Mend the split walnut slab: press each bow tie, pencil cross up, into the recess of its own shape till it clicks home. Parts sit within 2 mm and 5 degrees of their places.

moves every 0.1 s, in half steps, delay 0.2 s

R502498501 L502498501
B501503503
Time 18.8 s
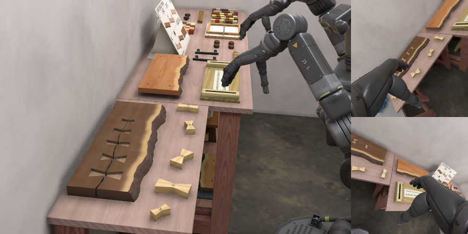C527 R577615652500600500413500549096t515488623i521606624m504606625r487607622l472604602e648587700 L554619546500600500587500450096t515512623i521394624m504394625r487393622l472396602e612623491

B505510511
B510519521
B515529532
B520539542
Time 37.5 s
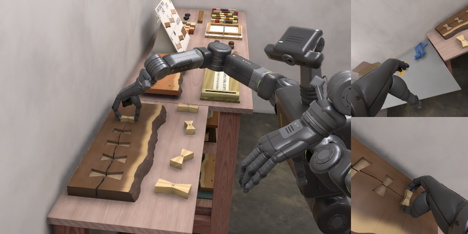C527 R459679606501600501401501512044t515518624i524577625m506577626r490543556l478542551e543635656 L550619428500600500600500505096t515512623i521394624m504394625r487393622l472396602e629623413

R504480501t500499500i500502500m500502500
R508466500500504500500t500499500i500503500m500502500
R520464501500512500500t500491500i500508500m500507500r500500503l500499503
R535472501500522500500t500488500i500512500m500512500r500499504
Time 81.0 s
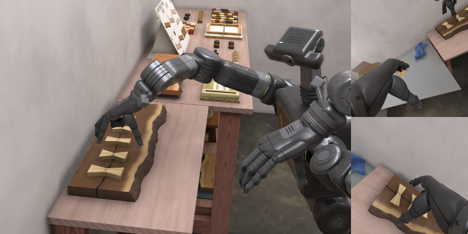C527 R463653519500600500401500512096t515487623i524605625m506606625r490541564l479539557e524619586 L550619428500600500600500505096t515512623i521394624m504394625r487393622l472396602e629623413

R572500494
R550500497
R535498499
R518498501
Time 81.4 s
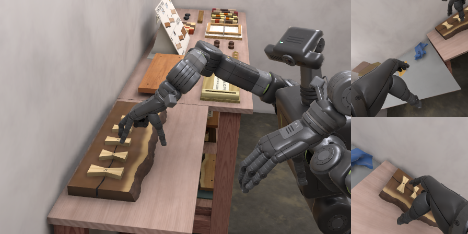C527 R481651517500600500401500512096t515488623i524605624m506606625r490540566l478539559e525615591 L550619428500600500600500505096t515512623i521394624m504394625r487393622l472396602e629623413

hold
hold
hold
hold
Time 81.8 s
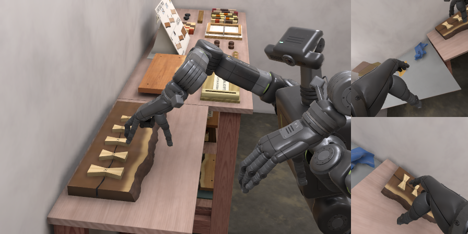C527 R484651517500600500401500512096t516488623i524605624m506606625r490540566l478539559e525614592 L550619428500600500600500505096t515512623i521394624m504394625r487393622l472396602e629623413

hold
hold
hold
hold
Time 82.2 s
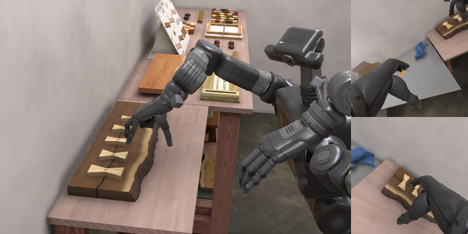C527 R484651517500600500401500512096t516488623i524605624m506606625r490540566l478539559e525614592 L550619428500600500600500505096t515512623i521394624m504394625r487393622l472396602e629623413

hold
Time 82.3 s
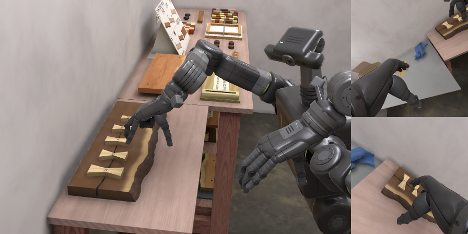C527 R484651517500600500401500512096t516488623i524605624m506606625r490540566l478539559e525614592 L550619428500600500600500505096t515512623i521394624m504394625r487393622l472396602e629623413

hold
hold
hold
hold
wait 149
done
